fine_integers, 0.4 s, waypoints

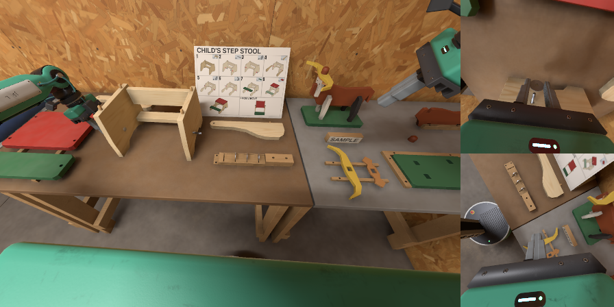R 478 -318 325, 24 29 -93, 94 -30 15, 0. L 611 540 76, -1 -32 -95, 100 -2 0, 29. Base. Camera 131 5 538, 63 4 -77, 6 -100 0
47824,-31805,32502,-24002,-18068,-5701,0,61064,53981,7568,20654,20305,-3380,2871,0,0,0

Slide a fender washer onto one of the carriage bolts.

47819,-31875,32486,-23987,-18036,-5679,0,60740,52919,8990,20653,20306,-3414,0,0,49,-1
